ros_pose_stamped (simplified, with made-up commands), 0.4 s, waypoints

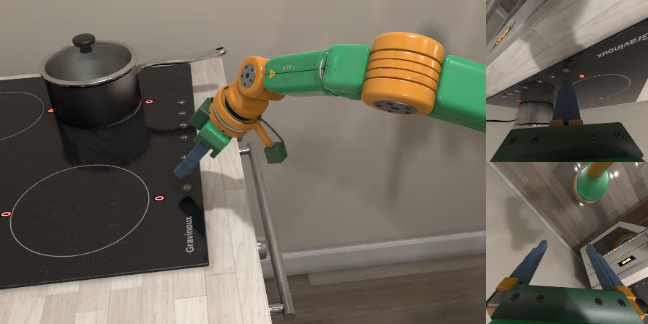R 348 -251 1129, 0 0 -100, 0 100 0, 80. L 550 336 954, 58 17 -80, -29 96 -1, 0. Camera 32 810 1495, 51 -61 -61, -78 -62 -4
right_pose: {position: {x: 0.3484, y: -0.2513, z: 1.1291}, orientation: {x: 0.000, y: -1.000, z: 0.001, w: 0.001}}
right_gripper: {position: 0.0800}
left_pose: {position: {x: 0.5500, y: 0.3360, z: 0.9541}, orientation: {x: -0.143, y: 0.938, z: 0.043, w: 0.314}}
left_gripper: {position: 0.0000}

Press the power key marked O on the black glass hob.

right_pose: {position: {x: 0.3467, y: -0.2519, z: 1.1295}, orientation: {x: 0.000, y: -1.000, z: 0.000, w: 0.001}}
left_pose: {position: {x: 0.5489, y: 0.3353, z: 0.9662}, orientation: {x: -0.143, y: 0.938, z: 0.043, w: 0.314}}
